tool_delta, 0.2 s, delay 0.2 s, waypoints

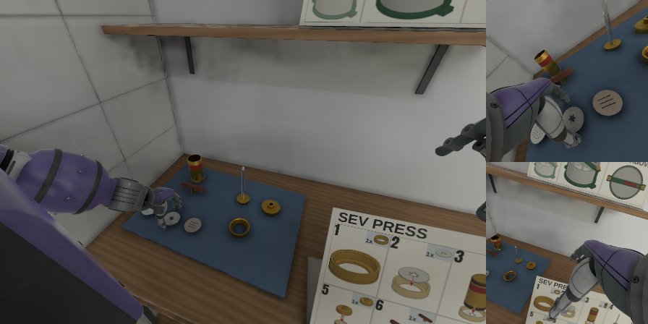R 256 147 176, -31 94 13, 38 0 92, 72, tips 15 -12 123, 15 106 124, 6 44 75, -10 40 66. L -241 533 429, 0 100 0, -22 0 -97, 68, tips 15 -5 124, 24 -89 126, 6 -88 126, -10 -40 66. Base. Camera 572, 0 59 80, 100 0 0

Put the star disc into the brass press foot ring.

R500500500500500500499t500500500i500500500m500500500r500499501 L500500512500499502496t500498500i500502500m500502499r500499499 B500500500
